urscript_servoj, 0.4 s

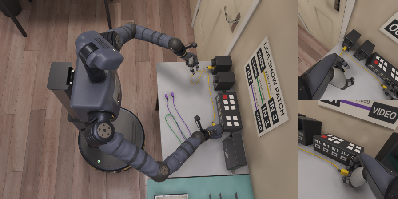R joints 60 27 -90 69 23 -19 80, 675 -55 820, 18 41 -89, 95 15 26, 12, tips 15 28 124, 15 65 125, 7 44 74, -10 40 66, -21 39 60. L joints 19 47 -19 118 40 -76 112, 546 240 965, 35 -70 -63, -54 -70 47, 18, tips 15 -24 124, 15 -70 125, 6 -43 74, -10 -40 66, -21 -39 59. Torso joints 735. Base. Camera 254 -507 2322, 2 38 -93, 100 3 3
servoj([1.0455, 0.4705, -1.5675, 1.2063, 0.3955, -0.3270, 1.3894]) # right
rq_move(224) # right
set_thumb([0.015, 0.028, 0.124]) # right
set_index([0.015, 0.065, 0.125]) # right
set_middle([0.007, 0.044, 0.074]) # right
set_ring([-0.010, 0.040, 0.066]) # right
set_little([-0.021, 0.039, 0.060]) # right
servoj([0.3256, 0.8226, -0.3370, 2.0588, 0.7021, -1.3194, 1.9501]) # left
rq_move(207) # left
set_thumb([0.015, -0.024, 0.124]) # left
set_index([0.015, -0.070, 0.125]) # left
set_middle([0.006, -0.043, 0.074]) # left
set_ring([-0.010, -0.040, 0.066]) # left
set_little([-0.021, -0.039, 0.059]) # left
set_torso([0.735])
set_base([0.000, 0.000, 0.0000])

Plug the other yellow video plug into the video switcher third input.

servoj([1.0422, 0.4665, -1.5648, 1.2024, 0.3920, -0.3272, 1.3895]) # right
rq_move(235) # right
set_thumb([0.015, 0.034, 0.124]) # right
set_index([0.015, 0.061, 0.125]) # right
set_middle([0.006, 0.043, 0.074]) # right
servoj([0.3241, 0.8248, -0.3348, 2.0584, 0.7048, -1.3178, 1.9484]) # left
set_little([-0.021, -0.040, 0.059]) # left
set_base([0.000, 0.000, 0.0002])
